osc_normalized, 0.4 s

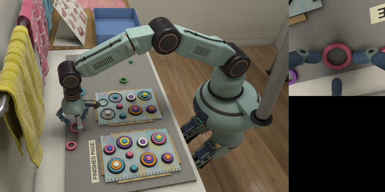R 636 21 44, 0 0 -100, 78 63 0, 53, tips 0 -35 137, 30 18 136, -30 17 136. Base. Camera 638 716 839, -28 -68 -68, -95 30 9

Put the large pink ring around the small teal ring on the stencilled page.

[-0.003, 0.002, -0.050, 0.000, 0.000, 0.000, 0.25, 0.000, 0.000, -0.007, 0.000, 0.000, 0.000, 0.000, 0.000, 0.000, 0.000, 0.000, 0.000]
